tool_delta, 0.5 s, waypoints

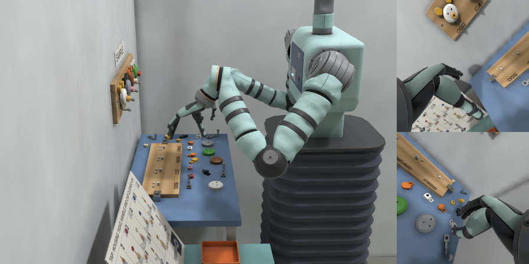R 29 691 1909, 0 100 0, -99 0 16, 29, tips 13 18 105, 20 59 106, 5 59 105. L -38 545 1356, 0 100 0, 100 0 1, 81, tips 13 10 103, 18 -89 104, 3 -90 105. Base. Camera 1639, 0 37 93, 100 1 0

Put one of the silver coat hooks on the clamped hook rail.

R442456543500500506497t500502500i500498500m500499500 L500500500500500500500 B500500500
